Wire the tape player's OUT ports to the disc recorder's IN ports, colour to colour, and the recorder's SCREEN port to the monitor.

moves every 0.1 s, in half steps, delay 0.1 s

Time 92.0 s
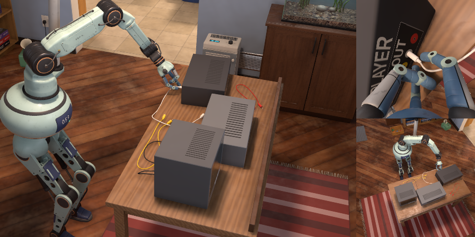C536 R506817763564572474433569528029t500528602i517509646m483510646e423707740

R466438496500488508500
R468440478503482515500
R477462456503478521500
R488478434504474526500
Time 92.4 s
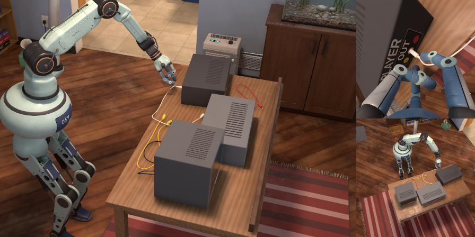C536 R500807760561577481425563521029t500529602i517509646m483510646e419695735

R495490421507474524500
R504496411510474519500
R512498408511474513500
R525500409513476505500
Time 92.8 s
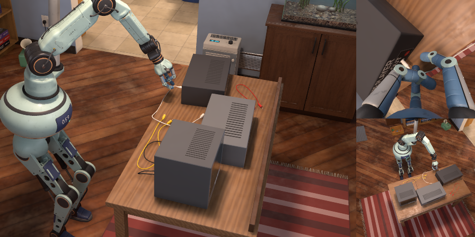C536 R500805743550587497414550508029t500528602i517509646m483510646e419685719

R529502416512478501500
R525500442509484496500
R518500467505490495500
R515500479503492495500
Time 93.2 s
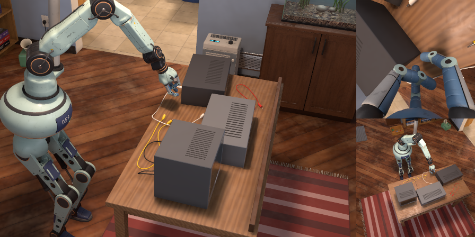C536 R505805728550586512414550500029t500529602i517509646m483510646e421683705

R513500480503494497500
R511502480503494497500
R513500478501494494500
R517498477502494492500
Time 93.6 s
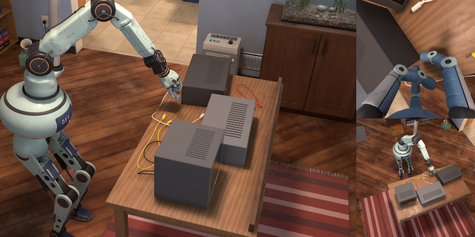C536 R508805724552584516415553497029t500528602i517509646m483510646e423684701

R518500473504492491500
R528500457504488484500
R538502443503484476500
R543506438500482473500
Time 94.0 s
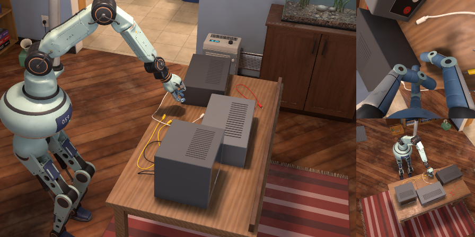C536 R513805716558578522421561491029t500529602i517509646m483510646e424686696

R541512444498484471500
R538526451496486470500
R534540460494488474500
R530560478494488480500
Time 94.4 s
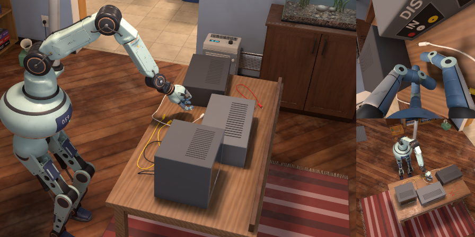C536 R522809705570566529437575481029t500529602i517509646m483510646e430693688

R520564494497492487500
R508538500497496493500
hold
hold
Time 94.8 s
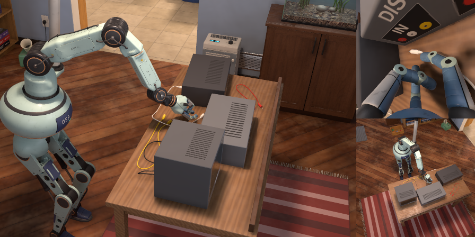C536 R526819703573561531444579476029t500528602i517509646m483510646e436705685

hold
R525510499498510510500
R546518498496520518500
R535528500495514513500
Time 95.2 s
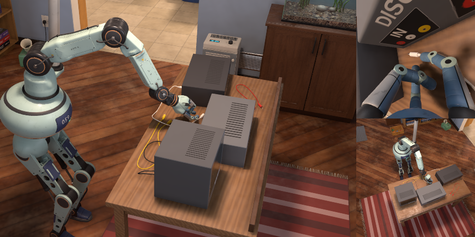C536 R529820702572564527440577478029t500529602i517509646m483510646e436706686

R510530500
R484520507500502502500
R470506516500500500500
R460500522500488498500
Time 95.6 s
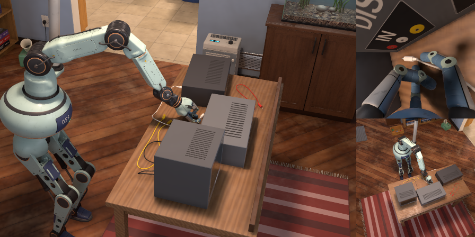C536 R530825703570568523435573480028t500528602i517509646m483510646e438710688

R457500525503478497500
R458502521503472497500
R465498517503472495500
R479484510503472495500
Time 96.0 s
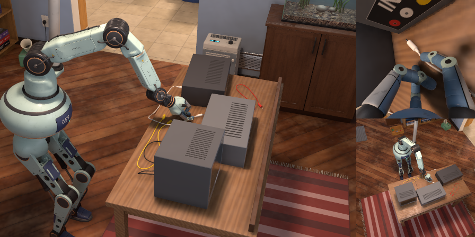C536 R521825709567566535442576470029t500529602i517509646m483510646e437707687

R493470503505472497500
R502474490505472497500
R506488483503472497500
R508494481503472495500
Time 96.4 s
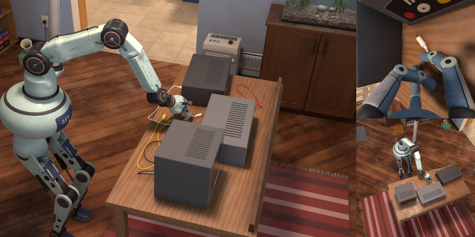C536 R519820709561562550451578461028t500528602i517509646m483510646e436706682

R506494483503474495500
R503496488502484498500
hold
hold
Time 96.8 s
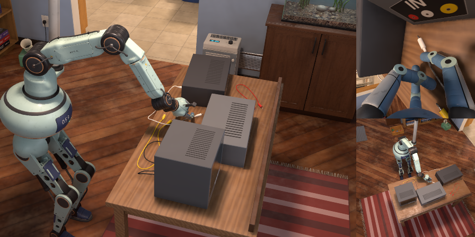C536 R520819706554560559459580456029t500529602i517509646m483510646e437710677

hold
R514506503498512502500
R523512505495526503500
R525516506492532506500
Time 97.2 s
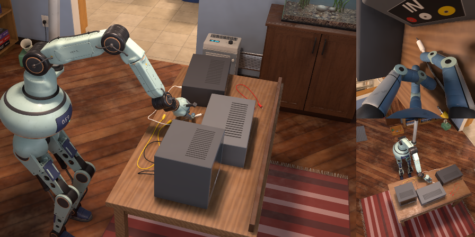C536 R522820706557561555456579458029t500529602i517509646m483510646e437710678

R521518505492532506500
R515522505495524505500
R509526506497514503500
R505516503
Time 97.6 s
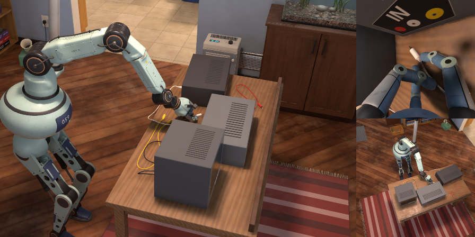C536 R527825707563566541445575464028t500528602i517509646m483510646e438711684

Rm500501501
R500504500i500503501m499503502
Ri500504502m499505502
Ri491498500m509498500
Ri484493491m517493491
Ri485493491m515493491
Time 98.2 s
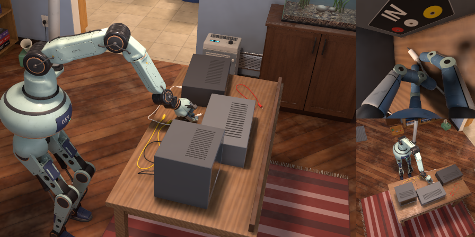C536 R527826707564566540444575465026t500529602i515508647m485508647e439712684

Ri490495492m510495492
Ri491500495m508499495
Ri492501497m508501497
hold
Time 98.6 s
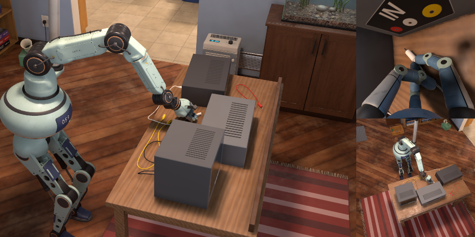C536 R527826707564566540444575465014t500528602i509502642m492502642e439712684

Rt500500498m508500497
Rt500499498m508499496
Rm508498496
hold
hold
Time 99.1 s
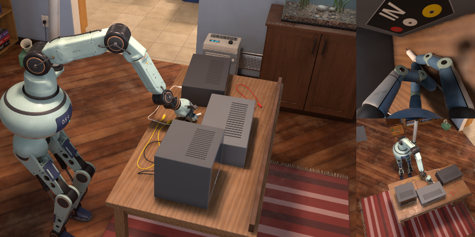C536 R527826707564566540444575465015t500528600i509504643m492504643e439712684

R484466496499504504500
R471430491498506508500
R465416490498510510500
R465418490495512511500
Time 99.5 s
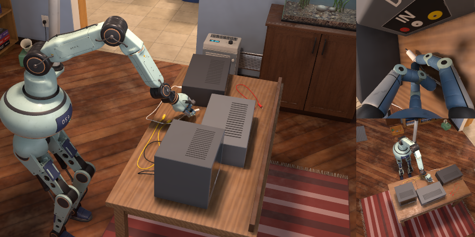C536 R523817706563568537440573466015t500527600i509504643m492504643e435704685

R465418492495512511500
R465420492496512509500
R465418492494514507500
R462418494495514505500
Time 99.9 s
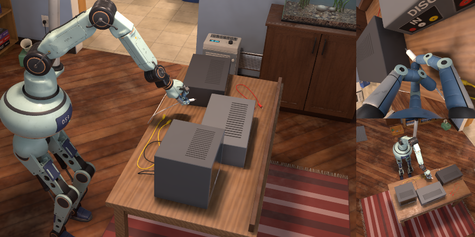C536 R515799704561574528433568470014t500527600i509504643m492504643e425686686

R461420499495514505500
R460420503495514503500
R459422509494512501500
R458424515494512499500
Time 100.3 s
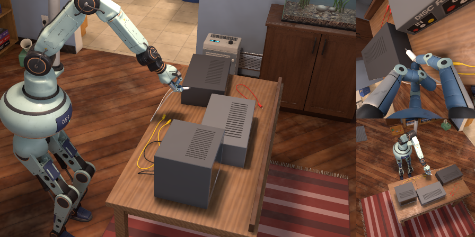C536 R507781703562576519428565475015t500527600i509504643m492503643e411671689

R458426521497510497500
R459432526497508495500
R470454526
R481478522500502500500
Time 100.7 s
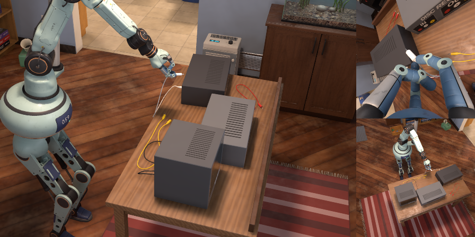C536 R499765708566574512429567478014t500527600i509504643m492503643e395661692

R487488520500502500500
R490486518
R490486518498500498500
R490486518
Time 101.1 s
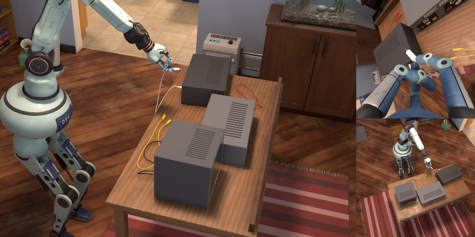C536 R496762712566574511429567479014t500527600i509504643m492503643e390658693

R490486518500500498500
R491494539500500498500
R497508567
R509530578498502500500
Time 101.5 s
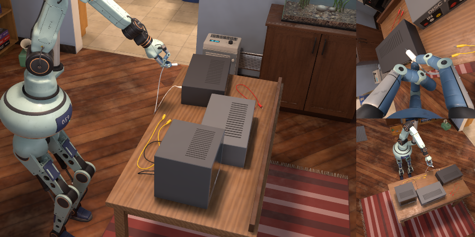C536 R494760719567573511430568478014t500527600i509504643m492503643e387657694

R523552569496506501500
R533568542495512503500
R540578515493516503500
R541578491494520501500
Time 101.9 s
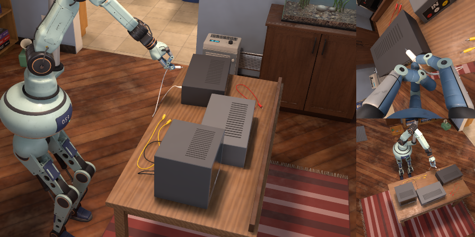C536 R500772731566575504427566481014t500527600i509504643m492503643e398663702

R540578476494522499500
R539576466493522496500
R538574459493524494500
R539572455495524493500
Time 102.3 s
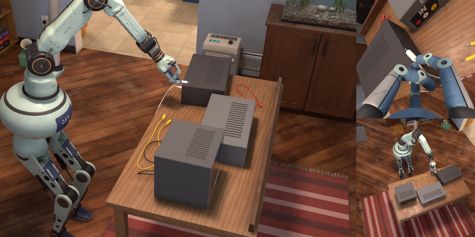C536 R508790725566574489425566489014t500527600i509504643m492503643e413675708

R538572451494524490500
R537566445495526487500
R536562439497526485500
R538560443497522485500
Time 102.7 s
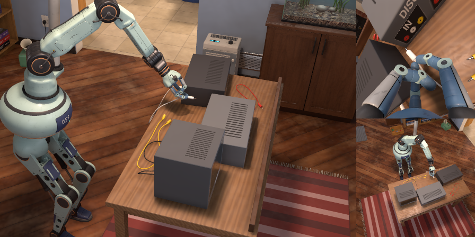C536 R517805713568568474430571501014t500527600i509504643m492503643e425689711

R540560452497518487500
R537552465498512489500
R527538481499506494500
R516524491
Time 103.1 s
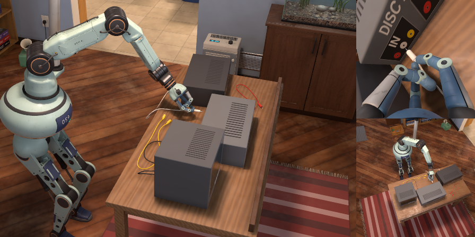C536 R525816704570562465436577507014t500527600i509504643m492503643e434704710

hold
hold
hold
R508500502500498500500
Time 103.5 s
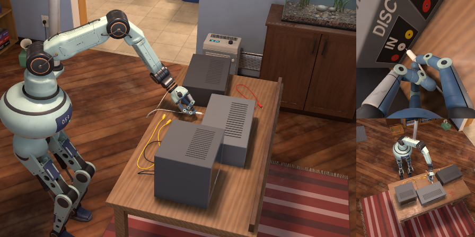C536 R526818704570561464437577508014t500527600i509504643m492503643e436708710

R516500504500496500500
R516500502
R513498499
R509500498
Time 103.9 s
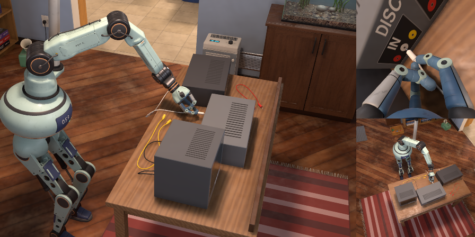C536 R529818704571561466436577506014t500527600i509504643m492503643e436709710

R509500498
R513498497
R515498497
R515498495
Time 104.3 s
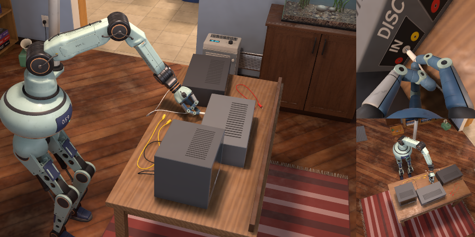C536 R531818703571562466436577507015t500527600i509504643m492504643e437710709

R517498496
hold
Rt500501502
Rt500500499
R507500497
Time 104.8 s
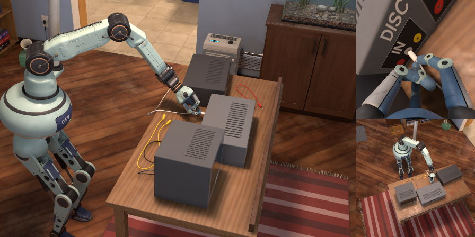C536 R533818703571562466436577507016t500528600i509506643m492505643e437711709

hold
R511498496m508496496
R515498495t500500501
R517498498
R515498499t500501502
R512500492t500501502
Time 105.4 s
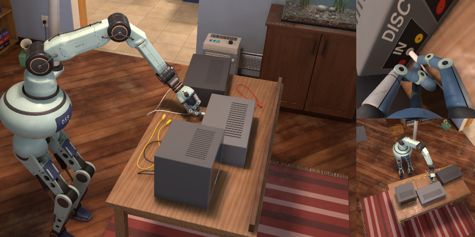C536 R534818703571562466436577507017t500527600i509507644m493508644e437711709

R511500486i491495495m508493495
R514500493
R516500500t500500498
R515500495t500499498i492495496
